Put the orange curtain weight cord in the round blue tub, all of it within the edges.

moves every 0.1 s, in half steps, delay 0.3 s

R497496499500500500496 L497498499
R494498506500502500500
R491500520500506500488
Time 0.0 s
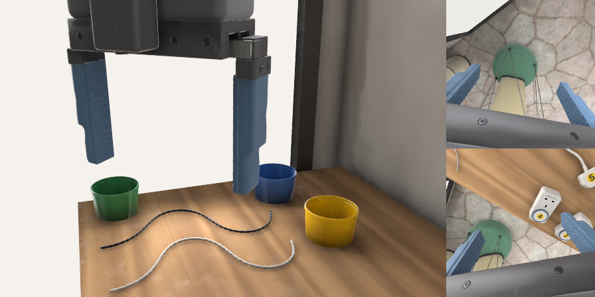C520 R485526322500600500589500454110e484484196 L340489347500600500589500454110e266333363

R485504540499512503500
R480506558500516504487
R475510577499522506500e496560592
R470512592499528506487e500542606
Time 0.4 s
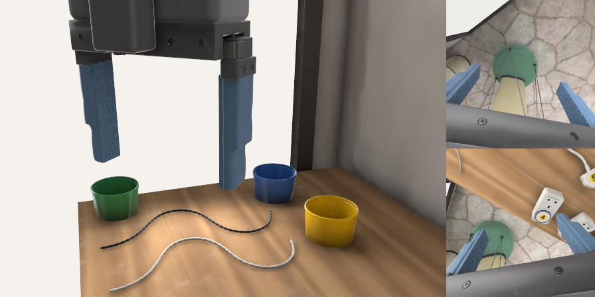C520 R484527326499600500586501450098e483489202 L340489347500600500589500454110e266333363

R466514604499530506500e500536616
R465514607497530507488e498526617
R464514605497530507500e494522617
R465514607498532508487e487524615
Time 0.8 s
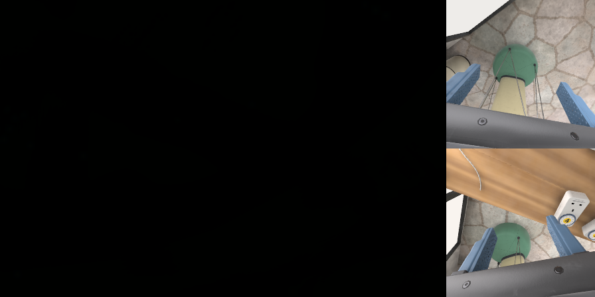C520 R478531345494600499575504434072e483498222 L340489347500600500589500454110e266333363

R466518604497532507500e481526613
R467522606497532507488
R466524604497530507500
R466528604497530507488
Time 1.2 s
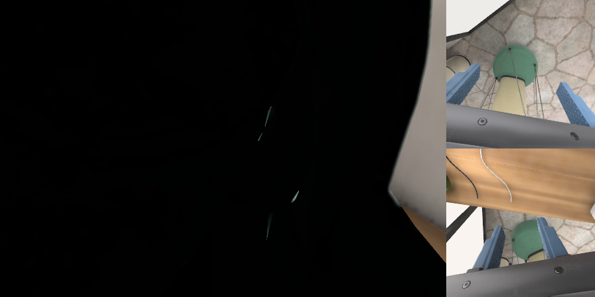C520 R471535368488599498557505418047e481503245 L340489347500600500589500454110e266333363

R468532600496528505500 L496498498
R468534603496530505488
R468538600496530505500e445526608
R468542596496528505496
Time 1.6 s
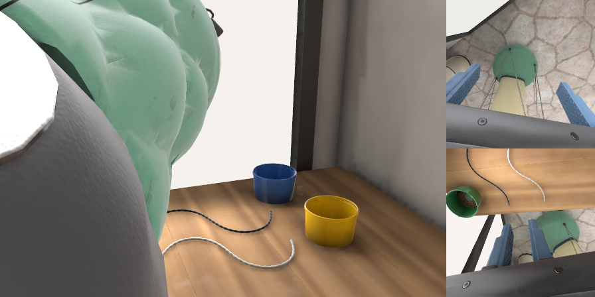C520 R465541391482598497538504408023e473508267 L340489347500600500589500454110e266333362

R470544587494524506500
R477536573496522505495
R482528554498516501500
R487520536498512501500
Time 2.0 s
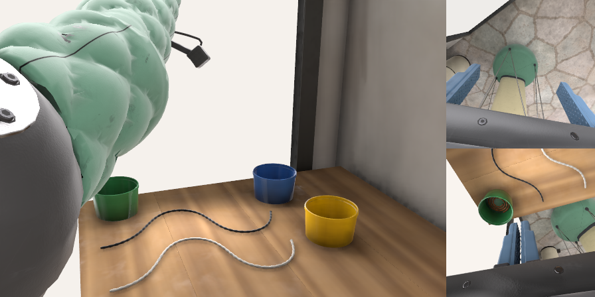C520 R459550412477597497518501402004e463512288 L340489347500600500589500454110e266332362

R495508518
R496502505
hold
hold
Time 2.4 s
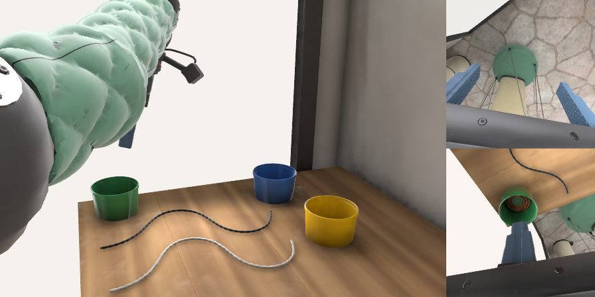C520 R456555421475597497509499400000e458512296 L340489347500600500589500454110e266332362

hold
hold
R497496499
R496494498
R496492498
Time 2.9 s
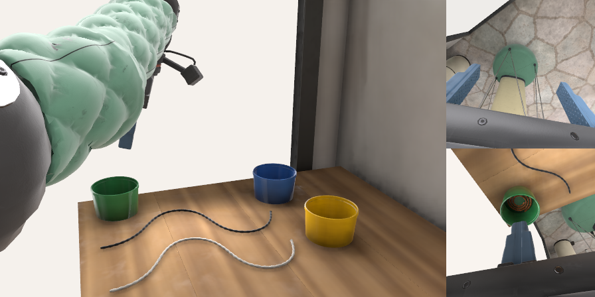C520 R456556421475597497509500400000e457513296 L340489347500600500589500454110e266332362

hold
hold
hold
R494510501
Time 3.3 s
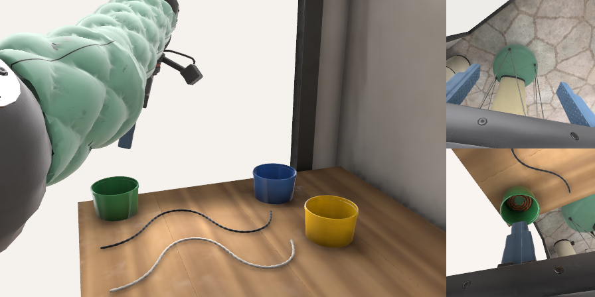C520 R456555421476597497509500400000e458513296 L340489347500600500589500454110e266332362

R489524502
R484544505
R479560508e466524521
R474572512
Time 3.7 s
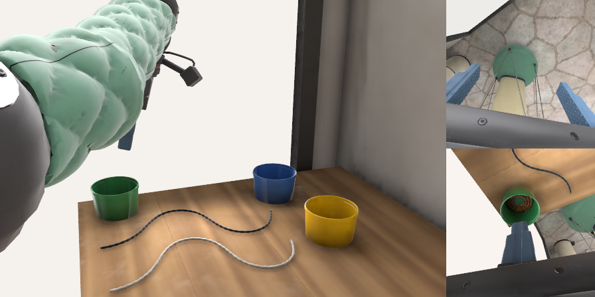C520 R455558421475597497509500400000e457513296 L340489347500600500589500454110e266332362

R471578511
R478566509502502499500
R480554510
R487538506
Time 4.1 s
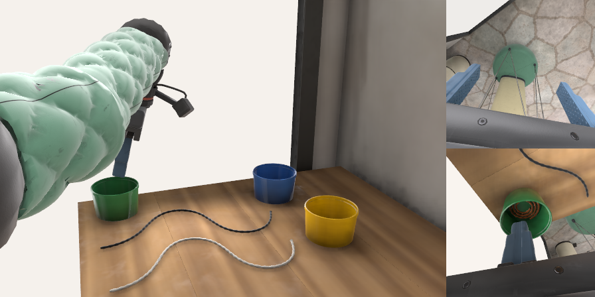C520 R451573423475597497509499400000e451519298 L340489347500600500589500454110e266332362

R491526501
R494510494
R494500487
R496502482
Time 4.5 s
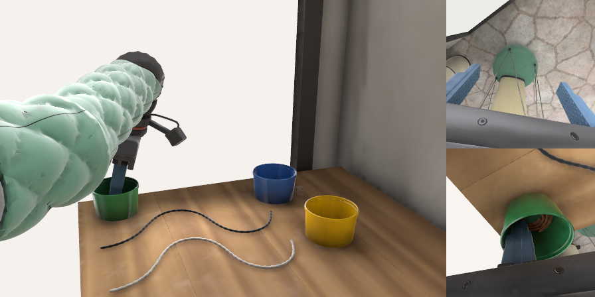C520 R448583425475597498509500400000e448521299 L340489347500600500589500454110e266332362

R496500479
R495500477e494510494
R494500480
R496492486
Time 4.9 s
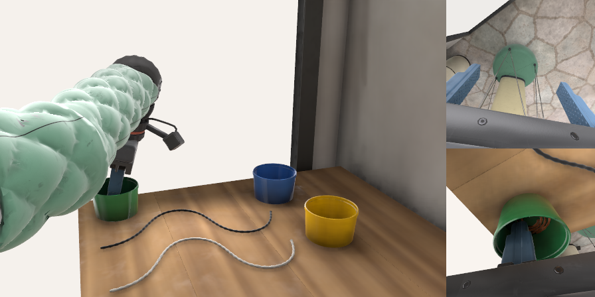C520 R448583422476597498509501400000e450522296 L340489347500600500589500454110e267332362

R499484494500500500518
R503482505
R506486513
R504490510
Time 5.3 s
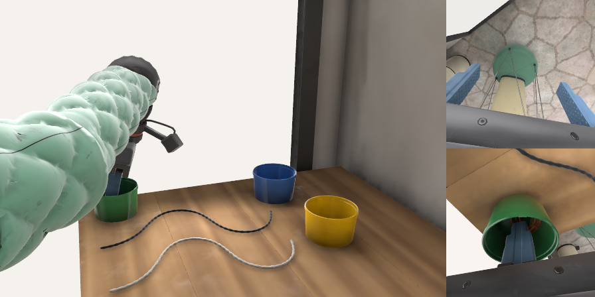C520 R447582419476597498509500400000e450524294 L340489347500600500589500454110e267332362

hold
hold
hold
hold
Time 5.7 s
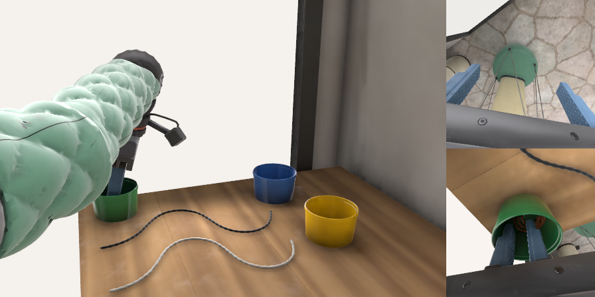C520 R449581421475597498509500400018e450522295 L340489347500600500589500454110e267332362

hold
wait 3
R496496500
hold
hold
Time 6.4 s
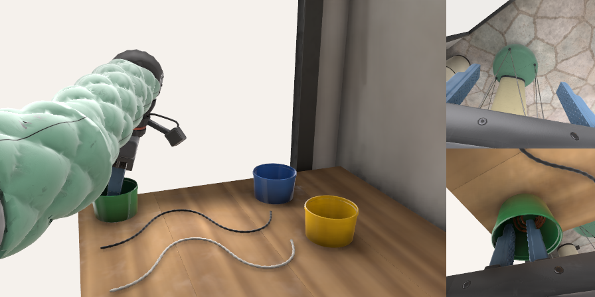C520 R449581421475597498509501400018e450522295 L340489347500600500589500454110e267332362

hold
R500502500498500501500
R501510502498498501500
R498516501
R497516499
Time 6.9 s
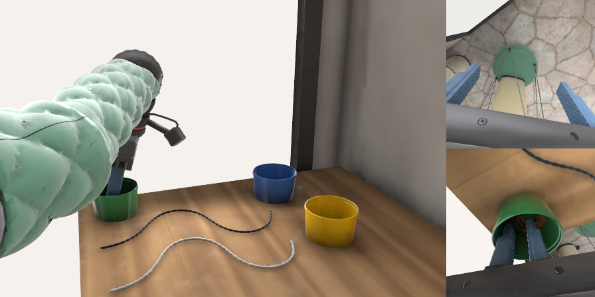C520 R448581421475597498509500400018e450522296 L340489347500600500589500454110e267332362

R499508498
R499504498
hold
hold
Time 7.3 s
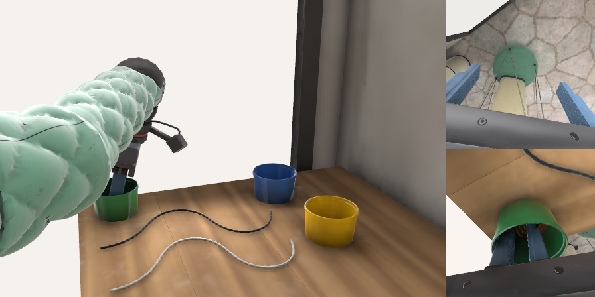C520 R449584422475597498510500400018e449522297 L340489347500600500589500454110e267332362

R498504497499500498496
hold
hold
R498504497500500500496
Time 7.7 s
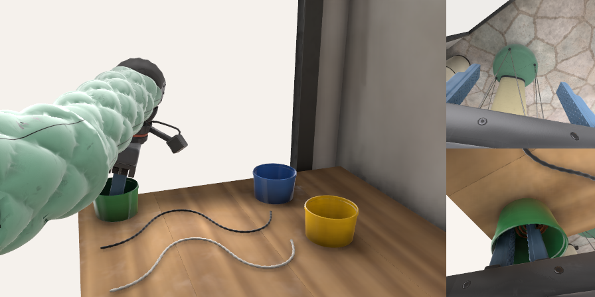C520 R449584422475597497510500400018e449522297 L340489347500600500589500454110e267332362

hold
R498504497500500500497
hold
R498504497500500500497
